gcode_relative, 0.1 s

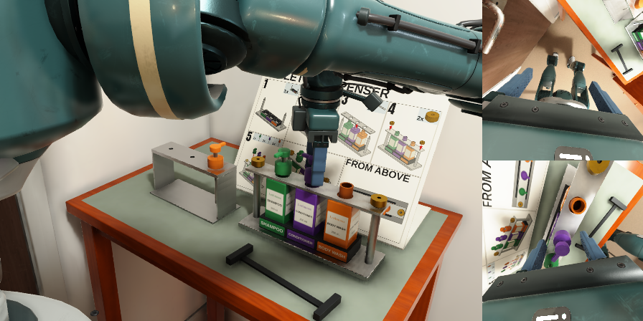R 419 -352 918, -1 0 -100, -100 -9 1, 65. L 279 74 1137, 0 0 -100, 0 -100 0, 110. Base. Camera -291 -303 1257, 90 10 -42, 12 -99 1

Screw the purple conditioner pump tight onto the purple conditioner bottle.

T1 G91 G1 X0.0 Y0.0 Z0.0 A0.0 B0.0 C11.8 S65.3
